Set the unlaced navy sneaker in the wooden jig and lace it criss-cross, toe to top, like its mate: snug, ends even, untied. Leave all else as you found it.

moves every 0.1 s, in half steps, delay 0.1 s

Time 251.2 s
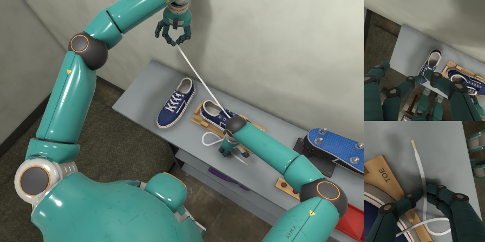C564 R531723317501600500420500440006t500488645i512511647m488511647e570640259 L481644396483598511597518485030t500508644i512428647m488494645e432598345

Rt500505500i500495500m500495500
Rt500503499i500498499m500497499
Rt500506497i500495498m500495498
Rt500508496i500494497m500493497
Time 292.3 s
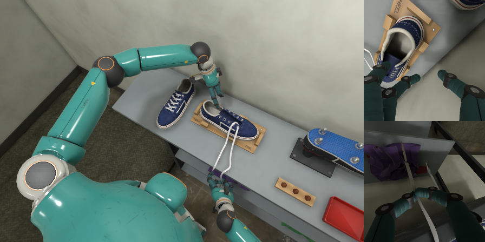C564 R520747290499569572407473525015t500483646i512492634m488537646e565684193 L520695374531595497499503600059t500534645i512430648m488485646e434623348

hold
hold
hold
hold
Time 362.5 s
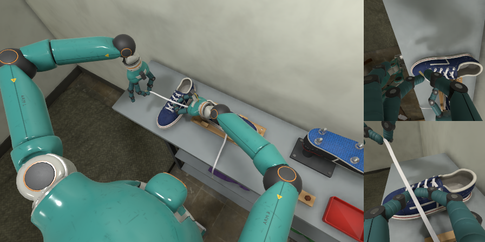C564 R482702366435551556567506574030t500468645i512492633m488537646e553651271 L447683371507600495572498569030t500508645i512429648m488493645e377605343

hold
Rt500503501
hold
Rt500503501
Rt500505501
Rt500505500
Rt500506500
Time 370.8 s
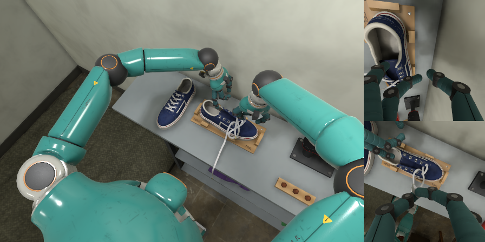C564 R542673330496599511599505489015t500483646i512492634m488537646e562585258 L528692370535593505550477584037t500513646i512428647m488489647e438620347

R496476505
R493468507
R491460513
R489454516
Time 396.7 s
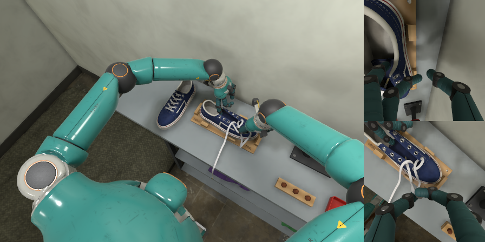C564 R548691325496598519599501516015t500483646i512492634m488537646e571596254 L532703367536593505550477583037t500513646i512429647m488489647e443627345

Li500500501
Li500499499
Li500497498
hold
Li500497498
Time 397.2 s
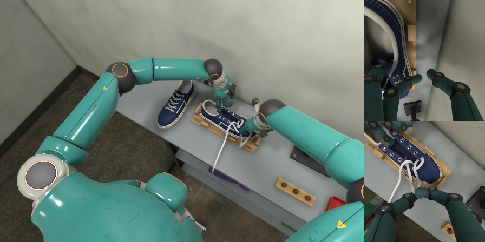C564 R548691325496598519599501516015t500483646i512492634m488537646e571596254 L532703367536593505550476583037t500513646i512428647m488489647e443627345

hold
R501498497501502502500
R500496493502504503500 Li500501500
R500490488503508505500 Li500502501
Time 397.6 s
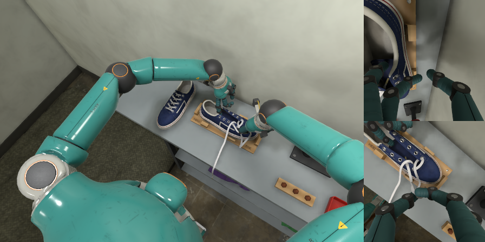C564 R548691325496598519599501515015t500483646i512492634m488537646e571596253 L532703367536593505550476583038t500513646i512426646m488489647e443627345

R500486481504514510500 Li500504502
R500486486504514510500 Li500503502
R498490494503508505500e501488487
R495494503 Li500504502
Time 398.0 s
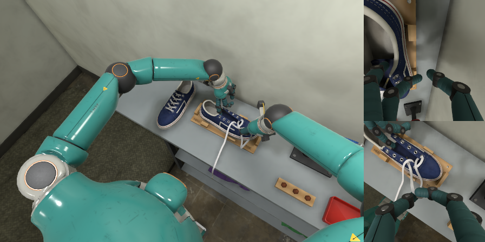C564 R548688322492597523600507506015t500483646i512492634m488537646e573593248 L532703367536593505550476583038t500513646i512427647m488489647e443627345

R493498512501498502500
R495504515
R498506511502496499500
R497504507 Li500500499
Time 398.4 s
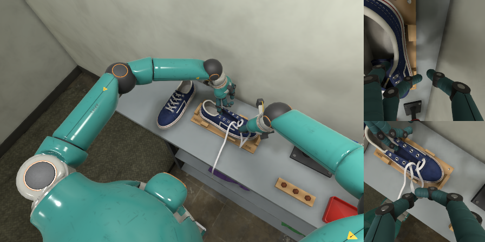C564 R547688324491597524599507508015t500483646i512492634m488537646e573594250 L532703367536593505550477583037t500513646i512429648m488489647e443627345

R499502503 Li500498498
Li500497498
Li500496498
Li500496499
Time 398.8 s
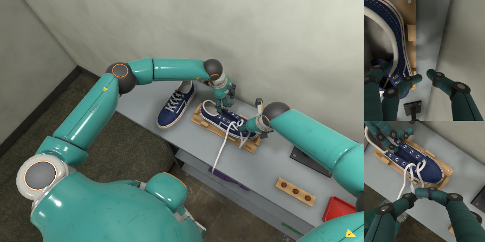C564 R547688324492597524599507509015t500483646i512492634m488537646e572594250 L532703367536593505550476583037t500513646i512427646m488489647e443627345

Li500499500
Li500503502
Li500503502
Li500503502
Li500505502
Li500507502
hold
R499498498497502499500
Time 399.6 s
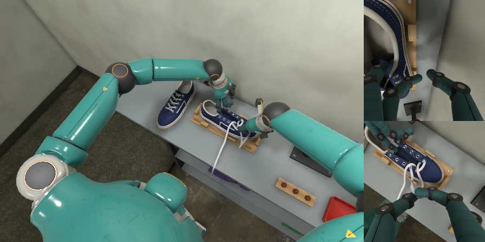C564 R547688324492597524599506509015t500483646i512492634m488537646e572594250 L532703367536593505550476583037t500513646i512429647m488489647e443627345

R498494497494504499500
R498486497492508498500 Li500503501
R497480495488510496500 Li500501500
R496478500484508494500 Li500499500
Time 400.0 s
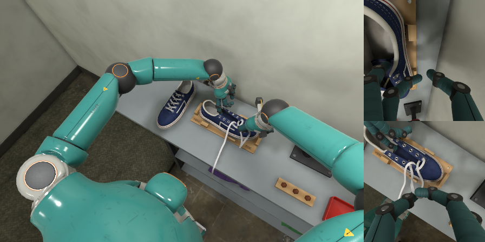C564 R547685323494598518600505503015t500483646i512492634m488537646e570592251 L532703367536593505550477583036t500513646i512429647m488489647e443627345

R494478509481506493500 Li500498500
R491482513483502492500 Li500497499
R491486513487500491500 Li500496499
R495492508491500494500 Li500496498
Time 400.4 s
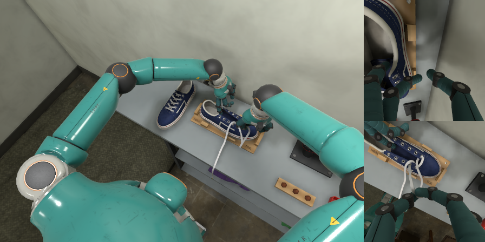C564 R545682325500600507600500500015t500483646i512492634m488537646e565591258 L532703367536593505550476583037t500513646i512428647m488489647e443627345

Li500495498
R500500500 Li500497498
Li500500499
Li500502500
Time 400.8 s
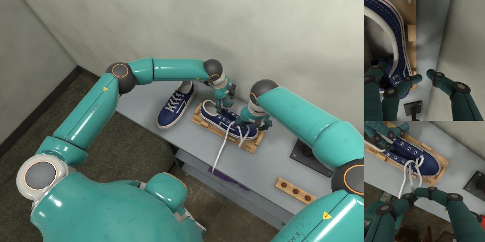C564 R545681325501600505600499500015t500483646i512492634m488537646e564591259 L532703367536593505550476583038t500513646i512425645m488489647e443627345

Li500506502
hold
Li500503502
Li500503502
Li500503502
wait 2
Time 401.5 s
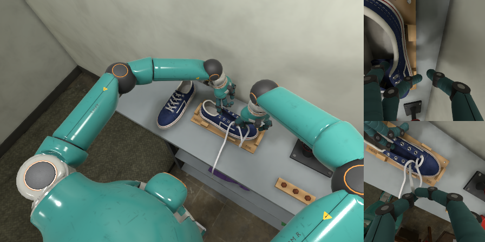C564 R545681325501600505600499500015t500483646i512492634m488537646e564591259 L532703367536593505550476583037t500513646i512428647m488489647e443627345

hold
R504504495504500502500 Li500503501
R507508488508498505500
R514516481513496506500 Li500502500
R517520478517496508500 Li500500499
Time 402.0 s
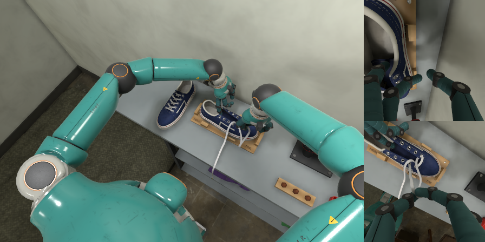C564 R546683323499599511600501502015t500483646i512492634m488537646e567591255 L532703367536593505551477583037t500513646i512428647m488489647e443627345

R517524475519496511500
R515526476520498513500e535508451
R514528477520500516500e535516454
R510528482517502520500 Li500502501
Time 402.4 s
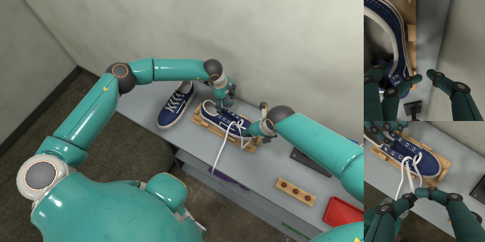C564 R549688319489596525599510504015t500483646i512492634m488537646e576593244 L532703367536593505551476583037t500513646i512427646m488489647e443627345

R506534487512504526500 Li500503502
R502532496506506527500
R499526503502504522500 Li500503502
R497516507501502516500
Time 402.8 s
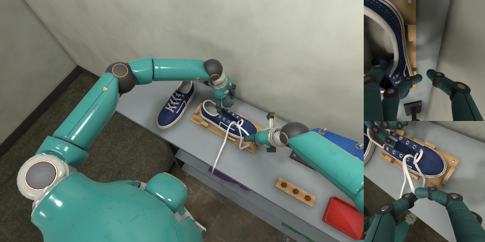C564 R550695317474591531596527502015t500483646i512492634m488537646e582603238 L532703367536593505551476583037t500513646i512428647m488489647e443627345

R498508504
hold
Li500503500
Li500501500
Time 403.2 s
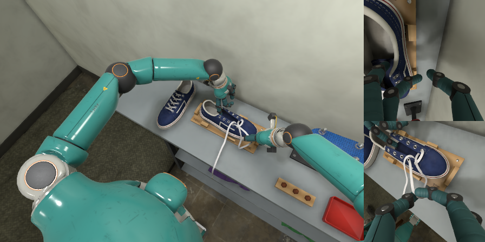C564 R550696318471590531595530502015t500483646i512492634m488537646e582605238 L532703367536593505551476583037t500513646i512428647m488489647e443627345

Li500499499
Li500499499
Li500499499
hold
Li500499500
Li500502501
Li500503502
hold
Li500503502
R500502500500502500500 Li500502501
R500504496500504496500 Li500501501
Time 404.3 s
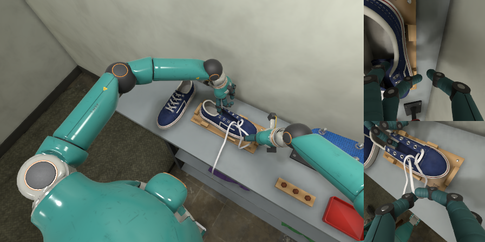C564 R550696318471590531595530501015t500483646i512492634m488537646e582605238 L532703367536593505550477583037t500513646i512428647m488489647e443627345

R500506488502504492500 Li500501500
R500510481503506486500 Li500500499
R498512475502510485500 Li500498498
R491512475501514487500
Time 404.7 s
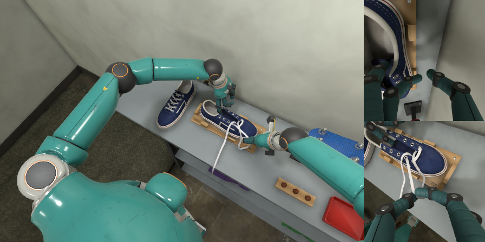C564 R550698315479592533597523498015t500483646i512492634m488537646e580599239 L532703367536593505551477583037t500513646i512428647m488489647e443627345

R483510477501520494500e492484505 Li500498499
R478510483498526501500e499500503 Li500498500
R475508487497528507500e504512500 Li500501501
R474504493498524508500e508518495 Li500503502
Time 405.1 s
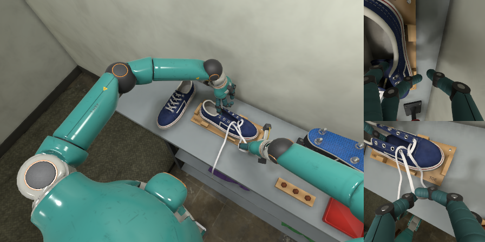C564 R547700311486592536597520485015t500483646i512492634m488537646e579597240 L532703367536593505550476583038t500513646i512426646m488489647e443627345

R481498500503520508500
R490492511505510504500 Li500504502
R496488519503500501500
R498488520502496499500 Li500505502
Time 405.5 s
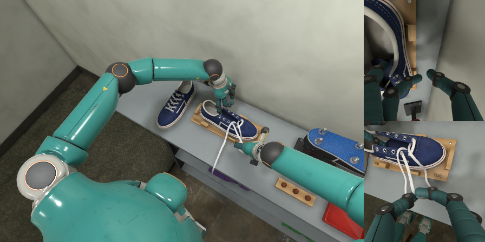C564 R542699311487591539593525472015t500483646i512492634m488537646e580600239 L532703367536593505551476583038t500513646i512427647m488489647e443627345

R501492516502496499500
Li500504501
R502498503500498500500 Li500502500
Li500500499
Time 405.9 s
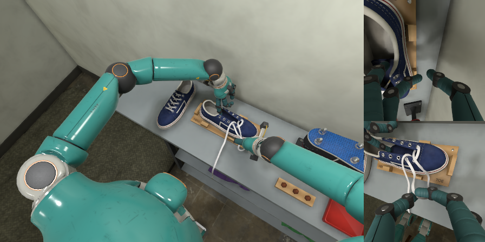C564 R542697314487591539593525474015t500483646i512492634m488537646e580599240 L532703367536593505550477583037t500513646i512428647m488489647e443627345

R500500500
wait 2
Li500501501
Li500503502
hold
Li500503502
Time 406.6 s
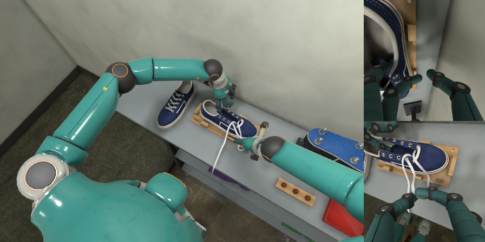C564 R542697314486591539594525475015t500483646i512492634m488537646e580599240 L532703367536593505550476583037t500513646i512428647m488489647e443627345

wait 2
R499494503497500499500 Li500502500
R498486504 Li500498499
R498476508494500499500 Li500497498
R499470510489500498500 Li500497498
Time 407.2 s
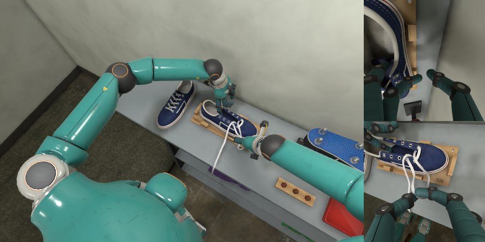C564 R542695315487592537594524475015t500483646i512492634m488537646e579597241 L532703367536593505550477583037t500513646i512427647m488489647e443627345

R500468514486500497500
R497470518486498497500 Li500499499
R497472521485498495500 Li500501500
R494476525482496495500 Li500504502
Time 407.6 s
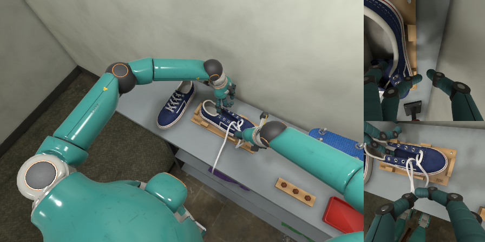C564 R542689318488595528594519473015t500483646i512492634m488537646e576594245 L532703367536593505550476583038t500513646i512425645m488489647e443627345

R497478528480496494500
R498480530480496494500 Li500503502
R497484525482496495500 Li500503502
R496488517486496497500 Li500504502
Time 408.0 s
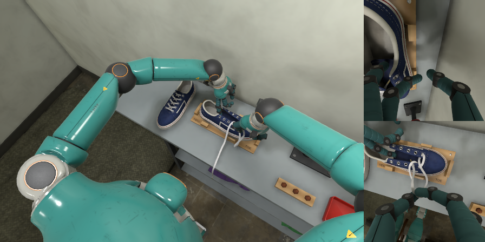C564 R541684323492599514596512474015t500483646i512492634m488537646e570595254 L532703367536593505550476583038t500513646i512426646m488489647e443627345

R498494508
Li500506502
Li500505501
Li500503501
Li500502500
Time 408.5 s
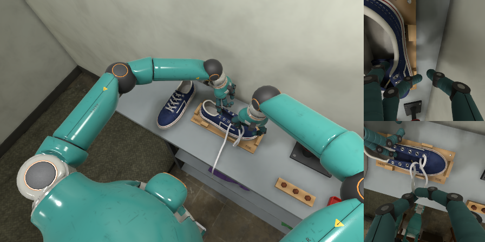C564 R541683325493599509596510474015t500483646i512492634m488537646e569595256 L532703367536593505550476583037t500513646i512429647m488489647e443627345

Li500500499
Li500499499
hold
Li500499500
Li500501501
Li500503502
hold
R500500504503498501500
R500500507504496500500 Li500501501
R500498512507492500500e498496501 Li500499500
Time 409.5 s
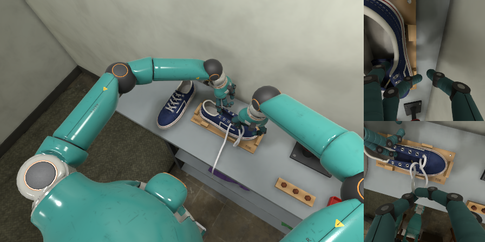C564 R541683325492599511596510475015t500483646i512492634m488537646e569595256 L532703367536593505550477583037t500513646i512429647m488489647e443627345

R499498517512490500500 Li500498499
R498500520512490500500 Li500497498
R500500519513488501500
R502504518514486500500 Li500497498
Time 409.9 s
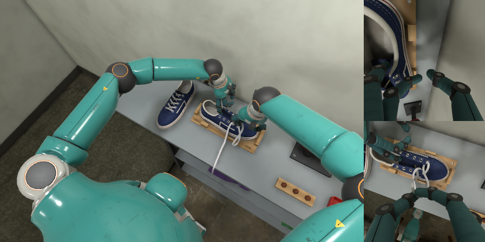C564 R541683329492598517598511483015t500483646i512492634m488537646e569595255 L532703367536593505550476583037t500513646i512428647m488489647e443627345

R501508516513484499500 Li500497498
R500512514511480498500
R501512513510480496500 Li500499500
R502512511507484496500 Li500503502
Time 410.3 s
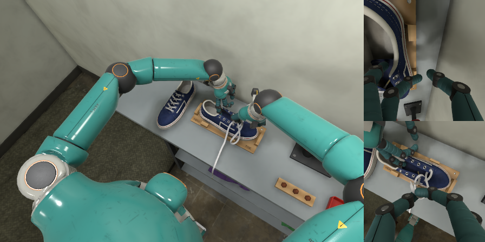C564 R541685332490596525599511497015t500483646i512492634m488537646e571598255 L532703367536593505550476583038t500513646i512426645m488489647e443627345

R500508504503490498500 Li500503502
R499506503502494499500 Li500503502
Li500503502
Li500504502
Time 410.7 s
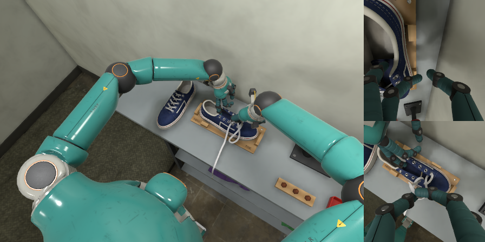C564 R541686334490596527599509505015t500483646i512492634m488537646e571599255 L532703367536593505550476583038t500513646i512426646m488489647e443627345

Li500505502
Li500506502
Li500504501
Li500502500
Li500501500
Li500500499
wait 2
R506502494499498498500
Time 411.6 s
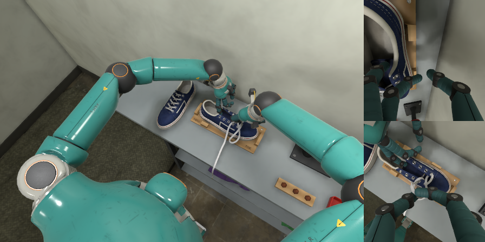C564 R541686334490596527599509505015t500483646i512492634m488537646e571599255 L532703367536593505550476583037t500513646i512428646m488489647e443627345

R510504489501494497500 Li500503502
R515506483501488497500
R520508480502484496500
R524508482504480495500
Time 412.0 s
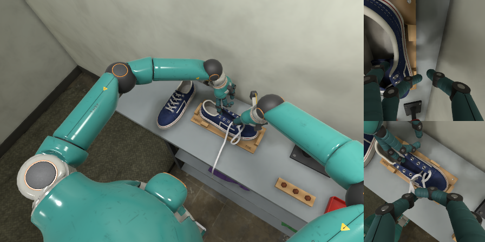C564 R544687330490596527599507512015t500483646i512492634m488537646e573600252 L532703367536593505550476583037t500513646i512428647m488489647e443627345

R525510487506474494500 Li500502501
R526510493506470494500e514510481 Li500501501
R528510499507468496500e514514484
R530512502510468496500 Li500501500
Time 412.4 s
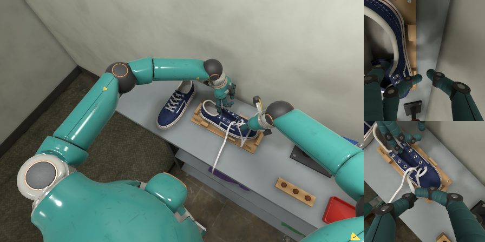C564 R550689329488595529594502534015t500483646i512492634m488537646e577602248 L532703367536593505550476583037t500513646i512428647m488489647e443627345

R527516504511468498500 Li500500499
R522512505510474501500 Li500498499
R515508505507482503500 Li500498499
Li500498499
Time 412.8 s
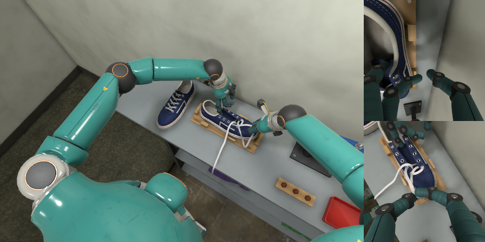C564 R555692329482593532586499551015t500483646i512492634m488537646e580608245 L532703367536593505550476583037t500513646i512427647m488489647e443627345

R503500501502498499500
hold
R500500500 Li500499500
Li500501501
